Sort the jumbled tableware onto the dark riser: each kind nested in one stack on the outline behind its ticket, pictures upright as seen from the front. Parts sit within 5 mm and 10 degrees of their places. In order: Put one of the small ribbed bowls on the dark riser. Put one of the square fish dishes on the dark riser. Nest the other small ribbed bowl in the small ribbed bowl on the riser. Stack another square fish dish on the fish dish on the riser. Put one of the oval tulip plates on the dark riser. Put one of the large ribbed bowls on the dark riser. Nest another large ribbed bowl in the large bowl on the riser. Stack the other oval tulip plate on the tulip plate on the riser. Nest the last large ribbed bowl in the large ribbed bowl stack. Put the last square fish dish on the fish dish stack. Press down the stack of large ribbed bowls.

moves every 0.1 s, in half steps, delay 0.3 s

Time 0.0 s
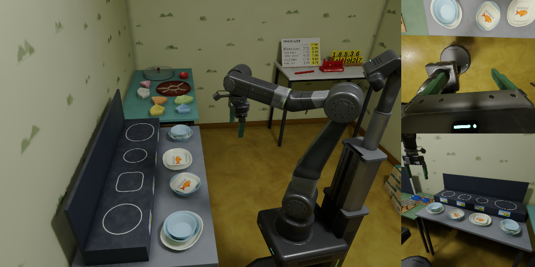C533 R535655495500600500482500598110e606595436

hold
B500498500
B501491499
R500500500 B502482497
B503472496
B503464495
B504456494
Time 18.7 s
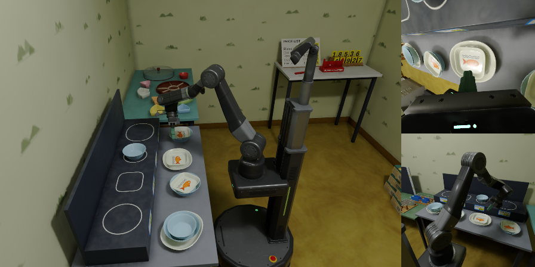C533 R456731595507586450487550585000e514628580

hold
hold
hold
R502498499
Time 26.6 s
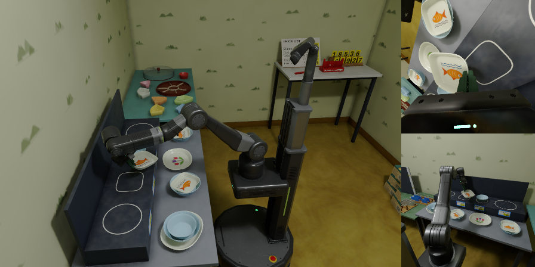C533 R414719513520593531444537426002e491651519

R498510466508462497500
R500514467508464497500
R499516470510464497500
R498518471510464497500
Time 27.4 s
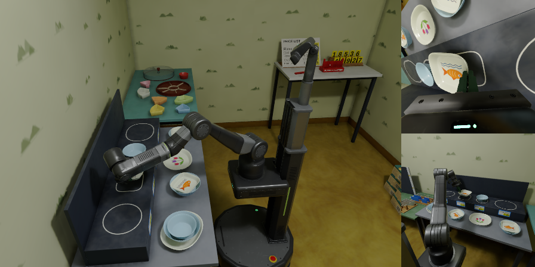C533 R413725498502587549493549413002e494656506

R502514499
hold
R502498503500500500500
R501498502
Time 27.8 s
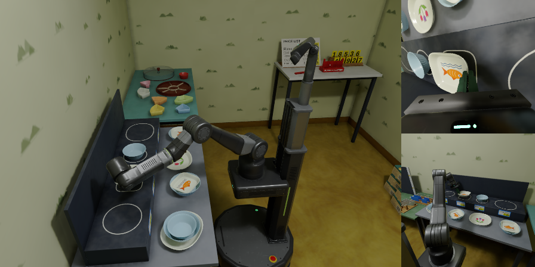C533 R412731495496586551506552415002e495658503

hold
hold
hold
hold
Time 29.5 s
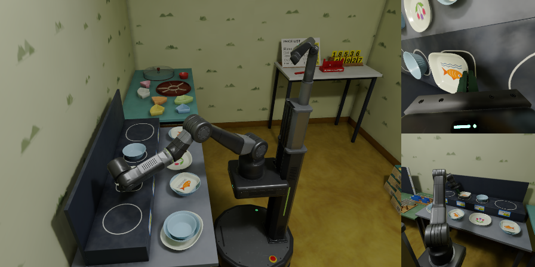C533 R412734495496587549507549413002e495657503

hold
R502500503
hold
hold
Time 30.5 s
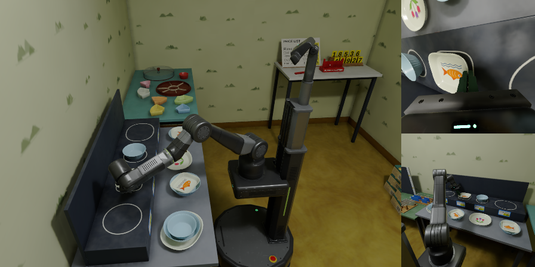C533 R412737496495588548507548413006e494657504

R506458482
R510452484497500500500
R526462485490502500500
R552482482478506502500
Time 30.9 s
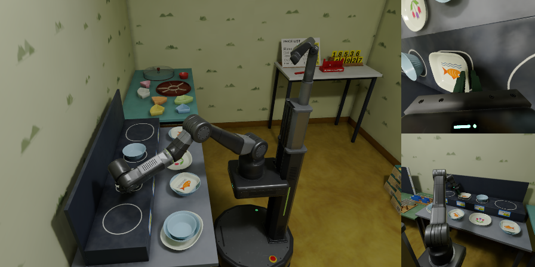C533 R412735494495588548507548413013e495657503

R573498476470508501500
R581508474466508502500
R584514471463508501500
R587514472463508501500
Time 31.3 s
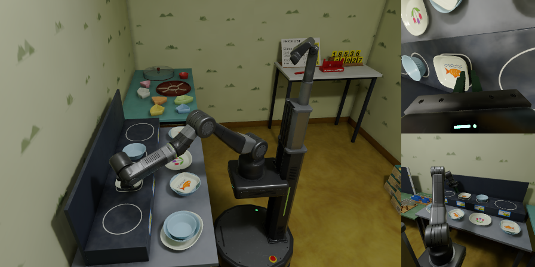C533 R418728490496591541505541409013e500650505

R586516470463508501500
R584518471463510501500
R584518471463510501500
R584518471463508501500
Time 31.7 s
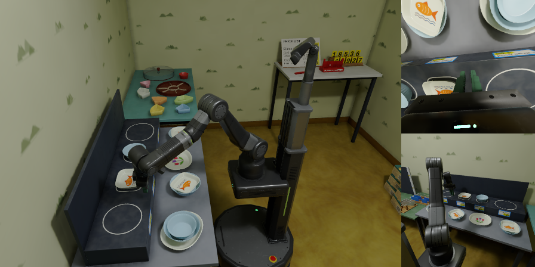C533 R435731484497599516500516401013e513635512

R586520470463508501500
R584522471463508501500
R583524473464508500500
R579526474464508500500
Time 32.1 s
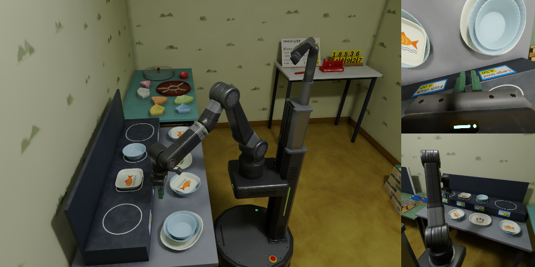C533 R454735478495599489493489401013e525625519

R567528478470506501500
R550528486478504502500
R531524491487504500500
R515514496
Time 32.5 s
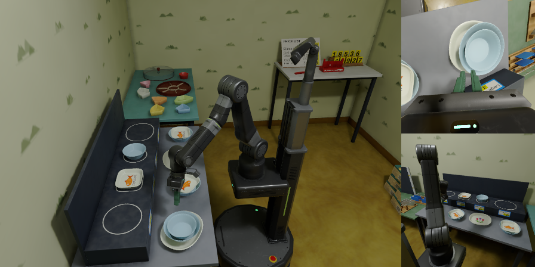C533 R469740472494594466488466407013e534620523

R506506501
hold
hold
hold
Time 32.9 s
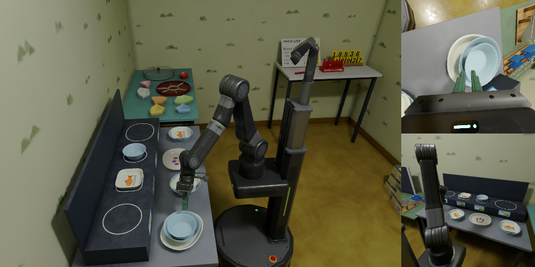C533 R479746469491588454484453413013e534620523

hold
R499502498
R496506495498498501500
R498510494
R499514496
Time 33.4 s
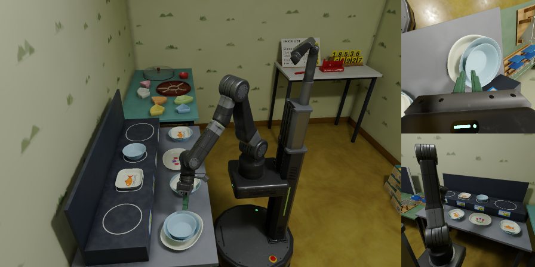C533 R479746469492588454484453413013e534620523

R500516497
R500516497
R501514494
R501514494
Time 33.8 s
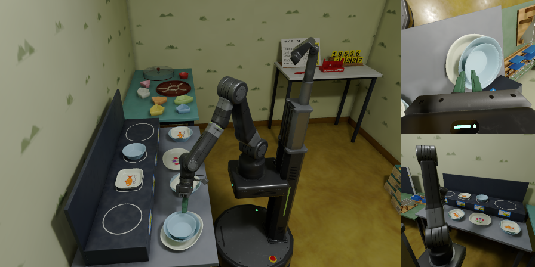C533 R478749467492588453485453413013e532621521

R501514494
R499512496
hold
R500500500
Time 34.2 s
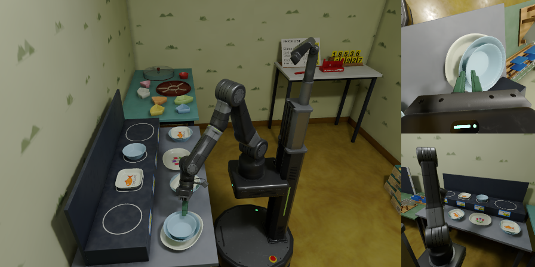C533 R478752466492588453485453413013e530623519

hold
hold
R501498502500500500487
hold
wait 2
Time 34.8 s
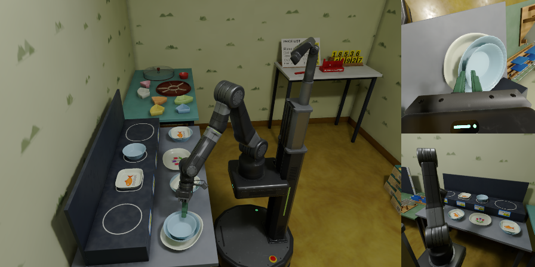C533 R478754465492588453485453413013e529624517

R501494502
R501474502
R501450502
R502424503499502498500
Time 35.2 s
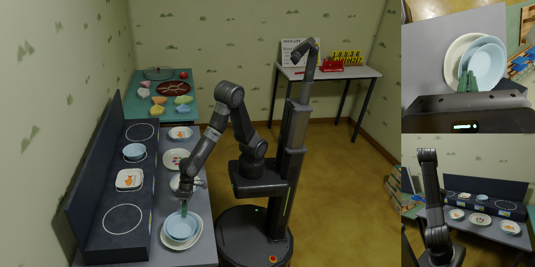C533 R478754465492588453485453413002e529624517

R502406503
R499394506500502500500
R496394514500504500500
R484410544500516500500
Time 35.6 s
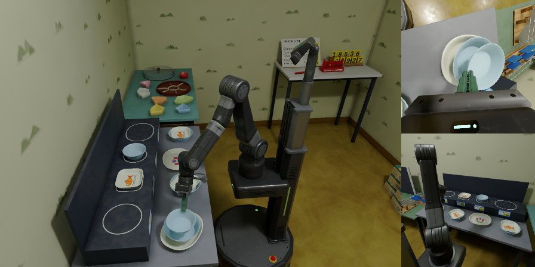C533 R478742465492588453484453413002e534620522

R469430573500528500500
R461452589500534500500
R458468595502538499500
R455480594503540500500
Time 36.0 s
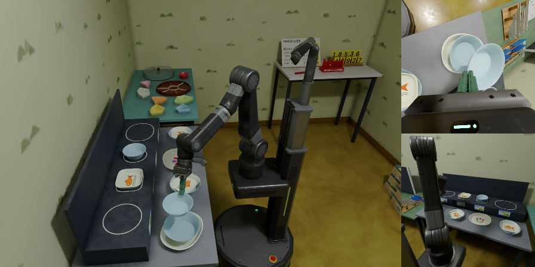C533 R475721472488588454477453415002e546614534

R455484594503538500500
R454488593503538500500
R454492593502540499500
R452496591502540499500
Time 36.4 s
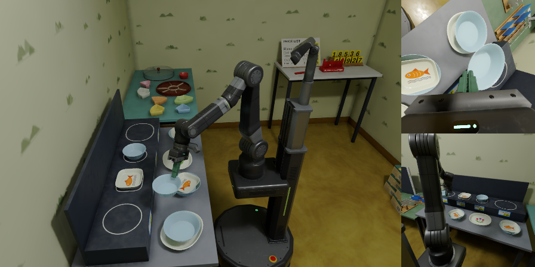C533 R465715492476589460454454424002e552612542

R451498590502538499500
R450500588503538500500
R448500589503540500500
R447500588502540499500
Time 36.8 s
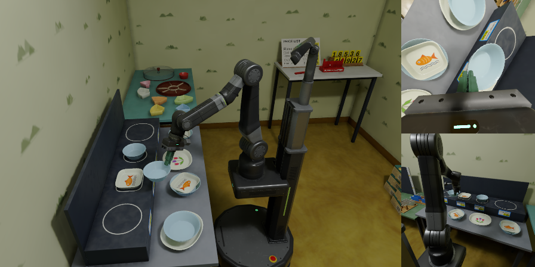C533 R455713511467589469434455440002e552611546

R446500586500540500500
R445502585502538499500
R443502583502538499500
R442506584502540499500
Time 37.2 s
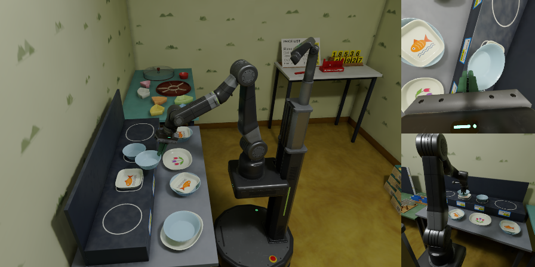C533 R444713530461590480419456461002e547612547

R442508584500540500500
R442510582500536500500
R446512573503534500500
R455516559503528500500
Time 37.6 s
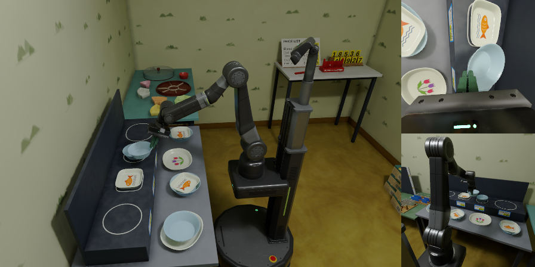C533 R431713548458591493410458487002e538614548

R467518542500520500500
R483514524500510500500
R496506508
hold
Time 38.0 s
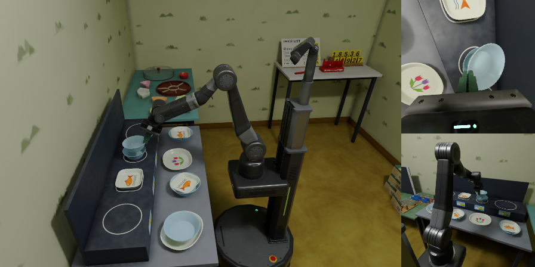C533 R421716561458591502409458505002e527618550

hold
R502500499
hold
hold
hold
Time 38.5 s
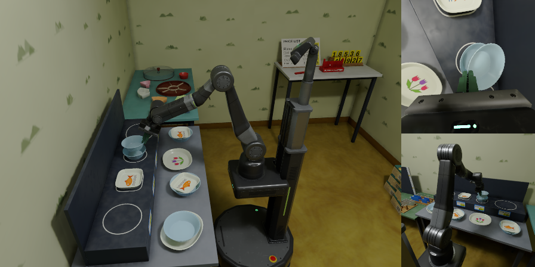C533 R419718565458591504410458509002e523620551

hold
hold
R503500498
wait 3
R500516500
R500532500500502503500
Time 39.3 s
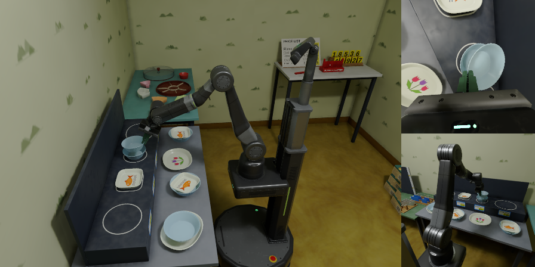C533 R419718564458591504410458509002e523620551

R500538500
R502532499
R503526500
R503518500
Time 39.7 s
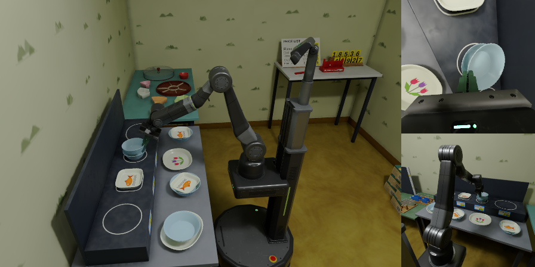C533 R419723564458591504410458510002e521621551

R503510500
R502506499
hold
hold
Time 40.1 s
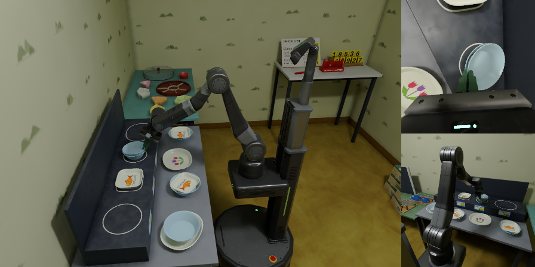C533 R419728564458590504410457510002e519622550

hold
R501500502500500500511
hold
hold
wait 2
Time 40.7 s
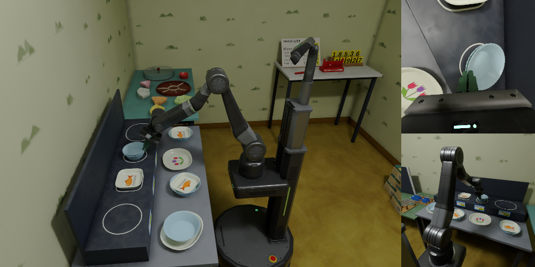C533 R419729564458590504410457510002e518622550

hold
R507488499
R516470498
R522462495499500498500
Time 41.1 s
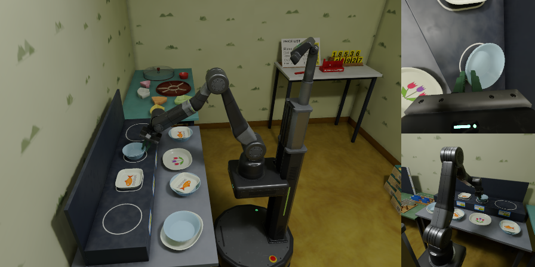C533 R418729564458590504410457510013e518622550

R522466493499502496500
R526484485496504488500
R536508474494508479500
R544526465492512473500
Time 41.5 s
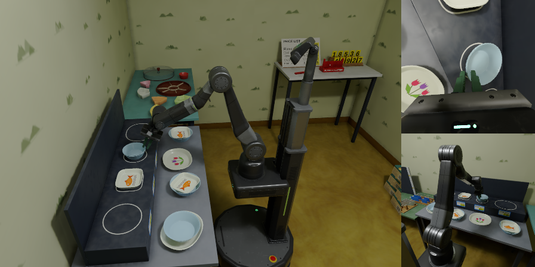C533 R421724564458591504410458510013e522620550

R549534462489514470500
R549534462488514469500
R550534460490514467500
R550534460490514467500
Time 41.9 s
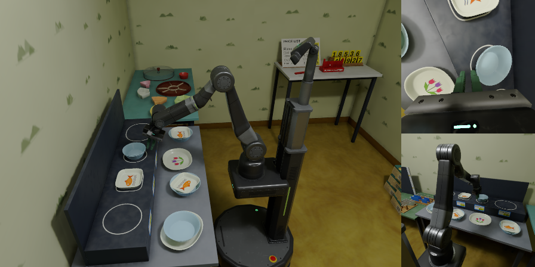C533 R428725559471596502406471517013e523620549

R550532460488514469500
R550530460487514467500
R551532462488514466500
R550532460490514467500
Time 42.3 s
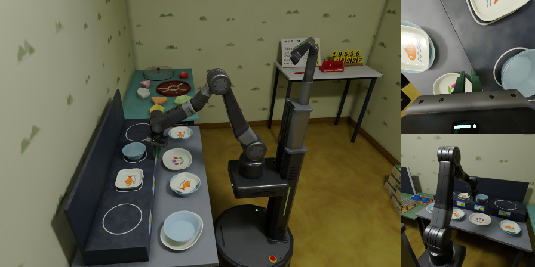C533 R437732551491600498404492527013e519622547

R550530460488514469500
R550528460488514469500
R546528461489512470500
R540524466490510475500
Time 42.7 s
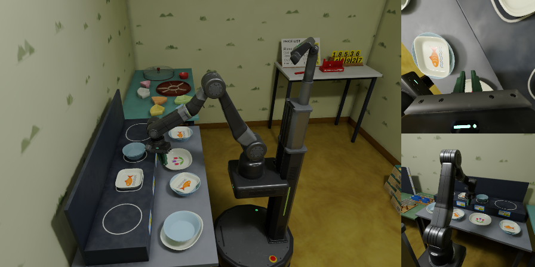C533 R448739543515598489409518537013e513626545

R533518474492508481500
R523512484494506487500
R511506491
R505500496
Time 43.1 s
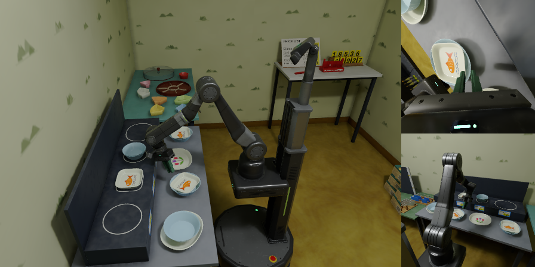C533 R459746534536591478421542544013e507630543

hold
hold
R501500502
hold
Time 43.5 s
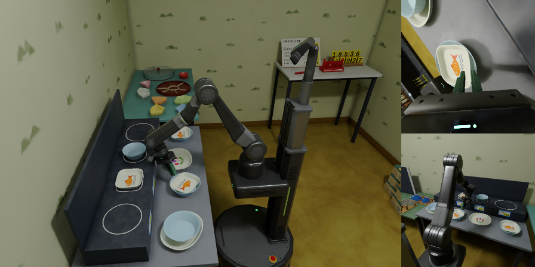C533 R462748531541588475425548545013e505631542

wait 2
R507508499
R510518500502500499500
R509520498
R506518498
R508516497
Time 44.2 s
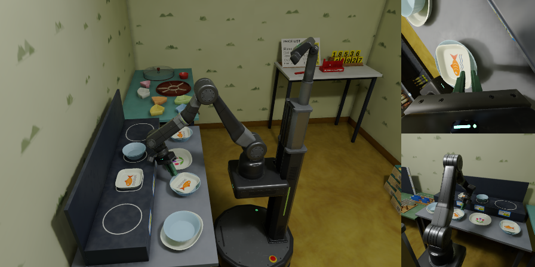C533 R463750531541588475425548545013e505632542

R509514495
R509514495
R508512497
hold
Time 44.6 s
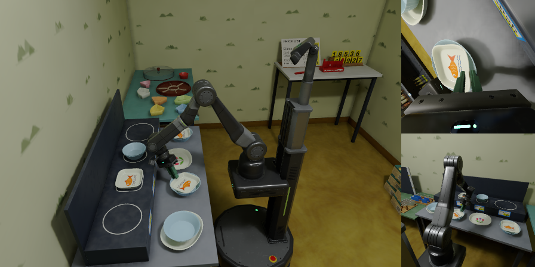C533 R464754531542588476425548545013e503633541

hold
hold
R501498502500500500487
hold
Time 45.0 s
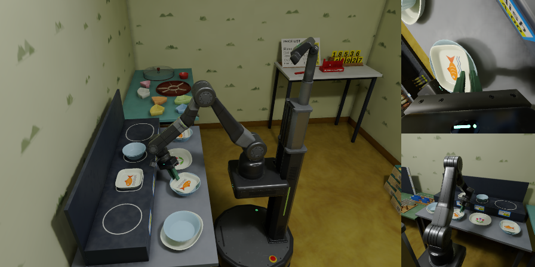C533 R465756530542588476425548545013e502634541

hold
R502500499
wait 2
R503486500
R503464500
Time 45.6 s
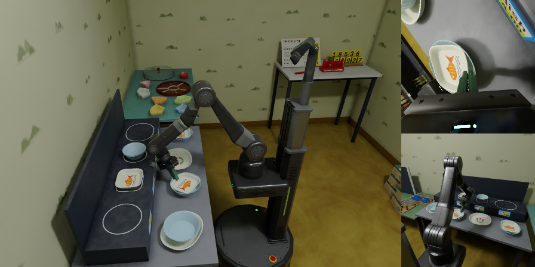C533 R465756530542588476425548545002e502634541

R501438502
R501416502497500500500
R498406501497506500500
R492406503500514500500
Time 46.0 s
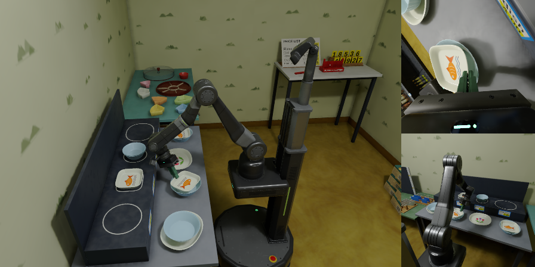C533 R465753530541588476425548545002e504632541

R486422508500524500500
R482448509500532500500
R479470509499536498500
R478478507500536500500
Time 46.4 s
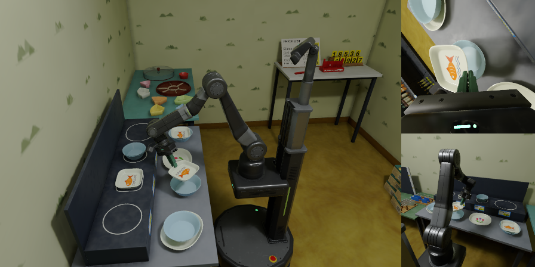C533 R463732530539588473428548550002e514625544

R479482506500538500500
R481486505500538500500
R482488506500538500500
R482490504500538500500
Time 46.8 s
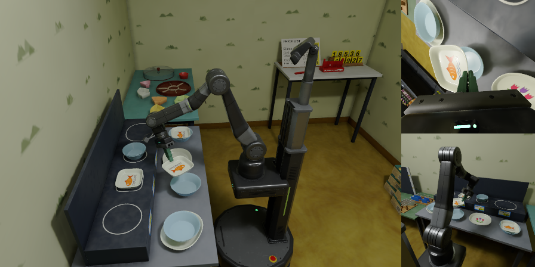C533 R459725532530588463444548568002e518622547

R484492502501536502500
R484492500501536502500
R484492500500538500500
R484494500500538500500
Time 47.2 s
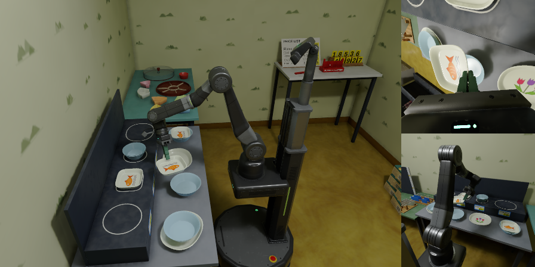C533 R454723533519588456466547581002e521621550

R485496497500538500500
R485494494500538500500
R485494494501538502500
R485496494501536502500
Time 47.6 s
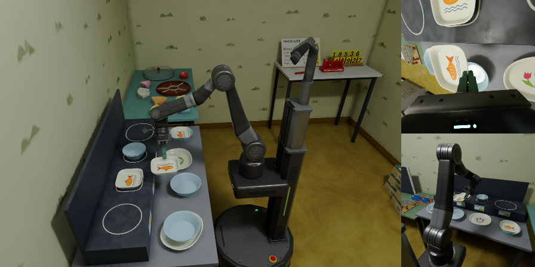C533 R450722533506588454490547588002e525619551

R485498491500536500500
R484498490500538500500
R484498490500538500500
R483496488500538500500
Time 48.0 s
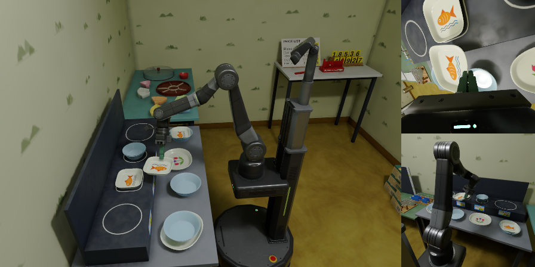C533 R447722532494589454512546588002e528618550

R483496485500538500500
R483498485500536500500
R482498484500536500500
R482498484500538500500
